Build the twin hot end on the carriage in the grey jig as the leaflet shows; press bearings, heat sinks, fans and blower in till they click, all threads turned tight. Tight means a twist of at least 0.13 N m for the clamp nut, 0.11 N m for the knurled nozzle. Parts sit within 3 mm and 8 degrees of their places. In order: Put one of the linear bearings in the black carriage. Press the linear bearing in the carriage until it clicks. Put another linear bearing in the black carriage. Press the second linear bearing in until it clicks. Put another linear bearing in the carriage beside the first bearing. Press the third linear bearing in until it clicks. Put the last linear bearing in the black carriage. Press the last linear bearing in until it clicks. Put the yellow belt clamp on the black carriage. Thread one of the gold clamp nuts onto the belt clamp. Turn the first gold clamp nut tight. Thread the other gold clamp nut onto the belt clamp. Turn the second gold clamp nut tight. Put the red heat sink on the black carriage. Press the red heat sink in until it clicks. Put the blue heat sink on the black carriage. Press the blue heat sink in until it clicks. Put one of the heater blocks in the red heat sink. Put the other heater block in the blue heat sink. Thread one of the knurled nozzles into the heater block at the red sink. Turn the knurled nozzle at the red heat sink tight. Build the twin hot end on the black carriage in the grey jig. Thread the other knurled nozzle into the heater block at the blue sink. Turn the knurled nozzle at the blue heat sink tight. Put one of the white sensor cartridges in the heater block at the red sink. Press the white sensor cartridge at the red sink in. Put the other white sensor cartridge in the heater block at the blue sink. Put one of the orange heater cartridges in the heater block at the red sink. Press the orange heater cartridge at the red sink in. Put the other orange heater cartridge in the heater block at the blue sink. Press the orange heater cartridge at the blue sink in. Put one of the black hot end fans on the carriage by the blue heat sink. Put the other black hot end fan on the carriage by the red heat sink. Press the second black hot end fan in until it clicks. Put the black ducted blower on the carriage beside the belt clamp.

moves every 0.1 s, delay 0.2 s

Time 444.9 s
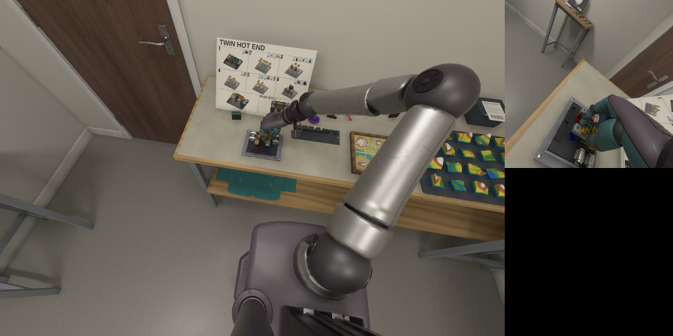C562 R518677377496600501402496519000t503537624i527555625m506544574r490541566l479539559e583567321

Rt506503500
Rt507503499i497497498
Rt508503499i497497498
Rt509503498i496497498
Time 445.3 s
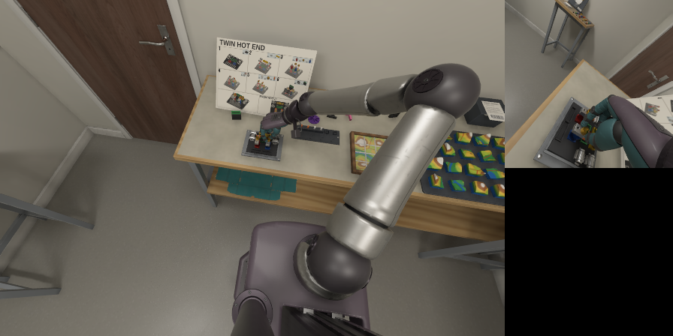C562 R518677377496600501402496519000t505537624i524555626m506544574r490541566l479539559e583567321

Rt509504498i495496498
Rt509505498i495495498
Rt508506498
hold
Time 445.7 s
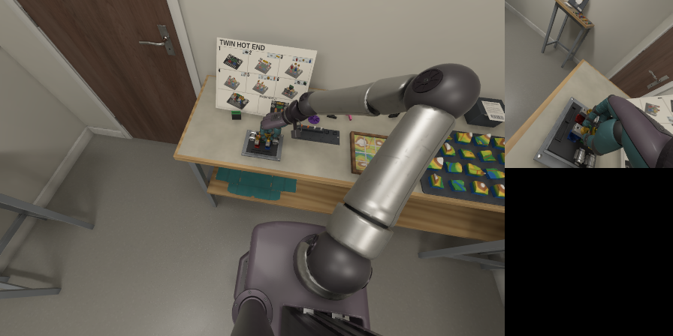C562 R518677377496600501402496519002t510534624i519558626m506544574r490541566l479539559e583567321

Rt503498500i499503500
Rt502496500i499505500
Rt500496500i500505500
Rt495498500i505503500
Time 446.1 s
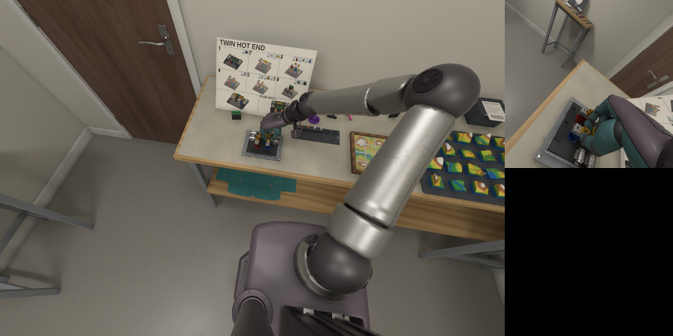C562 R518677377496600501402496519005t515532624i516560626m506544574r490541566l479539559e583567321

Rt489502500i510499500
Rt487505500i512495500
Rt491507500i508493500
Rt498507500i502493499
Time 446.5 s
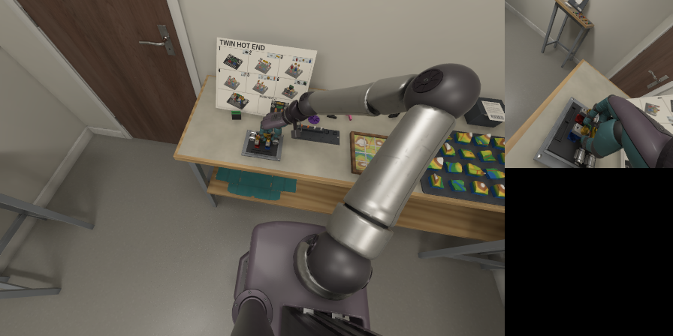C562 R518677377496600501402496519009t508530624i522563626m506544574r490541566l479539559e583567321

Rt504508500i497492499
Rt507508499i495492498
Rt507504500i497495499
Ri497496499
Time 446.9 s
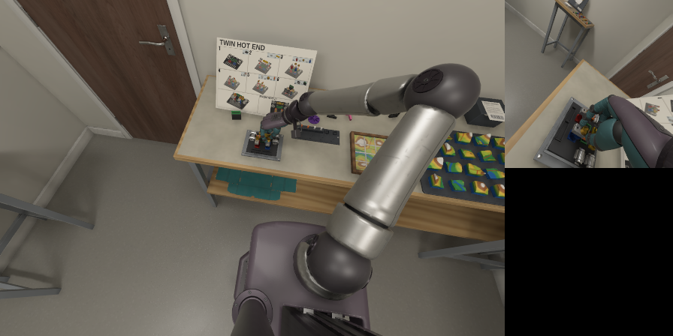C562 R518677377496600501402496519000t504538624i526554625m506544574r490541566l479539559e583567321

Rt507503499i497497498
Rt507503499i496497498
Rt508503499i495497498
Rt509504498i495496498
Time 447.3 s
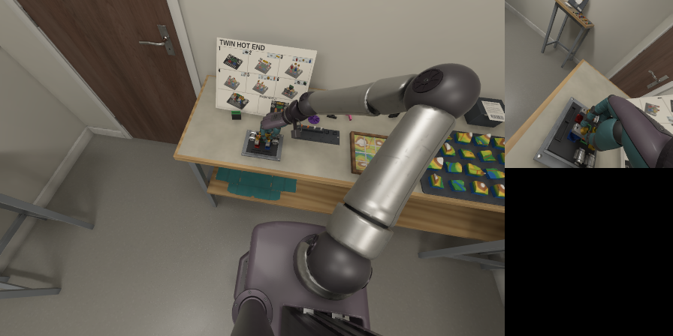C562 R518677377496600501402496519000t506537624i524555626m506544574r490541566l479539559e583567321

Rt509505498i495496498
Rt509506498
hold
Rt504499500i499501500
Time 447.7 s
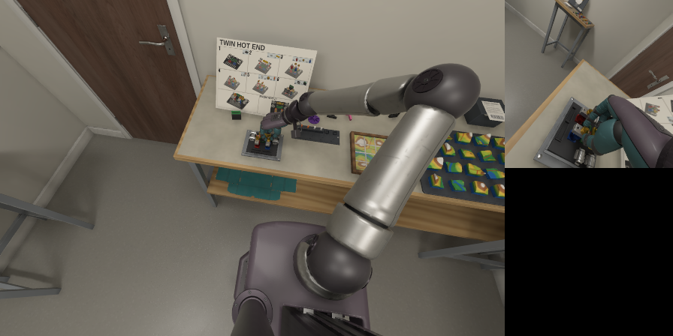C562 R518677377496600501402496519003t510533624i518558626m506544574r490541566l479539559e583567321

Rt502496500i499504500
Rt501495500i499505500
Rt497497500i503503500
Rt491500500i508500500
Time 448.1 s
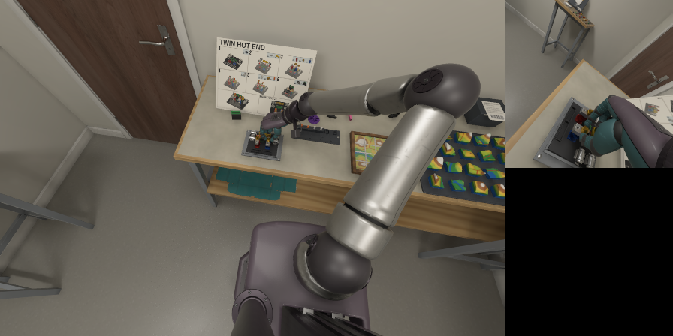C562 R518677377496600501402496519007t515531624i515561626m507544574r490541566l479539559e583567321

Rt488505500i512496500
Rt489507500i511494500
Rt495507500i505494500
Rt502508499i499493499
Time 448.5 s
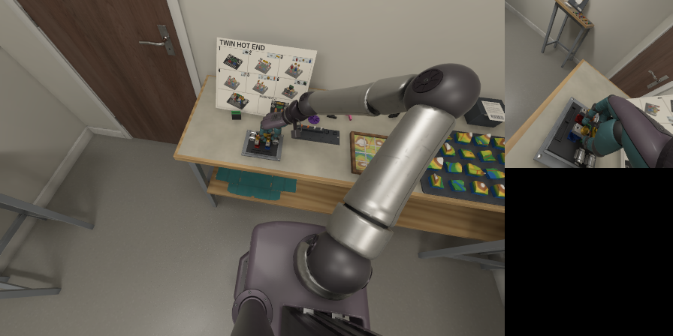C562 R518677377496600501402496519007t505531624i525561626m506544574r490541566l479539559e583567321

Rt506508499i495492498
Rt507505500i495494499
hold
Rt506503500i497496499
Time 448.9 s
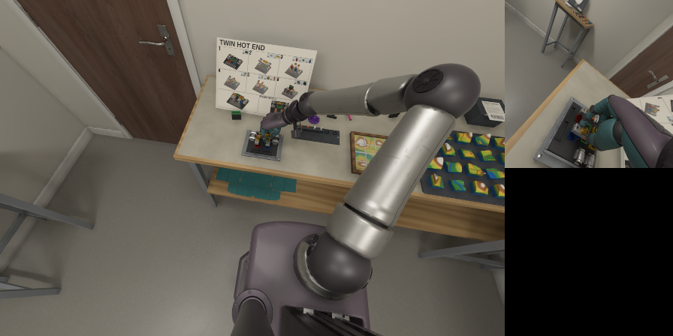C562 R518677377497600501402496519000t505538624i526554625m506544574r490541566l479539559e583567321

Rt507503499i497497498
Rt508503499i496497498
Rt509503498i495497498
Rt509504498i495496498
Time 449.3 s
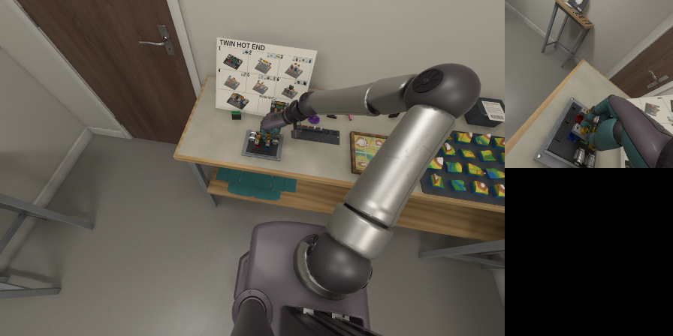C562 R518677377496600501402496519000t506536624i523555626m506544574r490541566l479539559e583567321

Rt509505498i496495498
Rt508507498
Rt505500500i498501500
Rt503497500i499503500
